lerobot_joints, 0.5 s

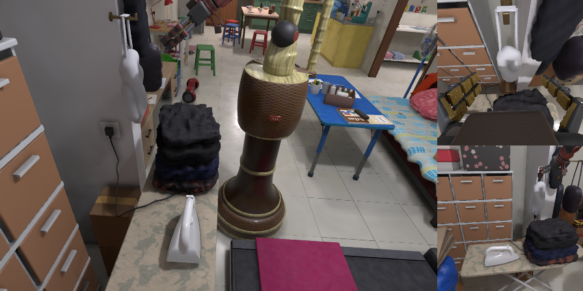R joints 37 -7 36 94 -62 42 96, 422 -496 1351, 0 -74 -67, -100 0 1, 132. Torso joints 401. Camera 1399 -308 1585, -82 2 -57, -3 100 7
{"j1.pos": 36.7, "j2.pos": -7.5, "j3.pos": 36.2, "j4.pos": 94.5, "j5.pos": -62.1, "j6.pos": 42.3, "j7.pos": 96.0, "grip.pos": 100, "t1.pos": 401.5}

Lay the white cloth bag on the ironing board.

{"j1.pos": 39.9, "j2.pos": -4.0, "j3.pos": 43.2, "j4.pos": 89.1, "j5.pos": -76.9, "j6.pos": 39.2, "j7.pos": 108.5, "grip.pos": 100, "t1.pos": 401.5}
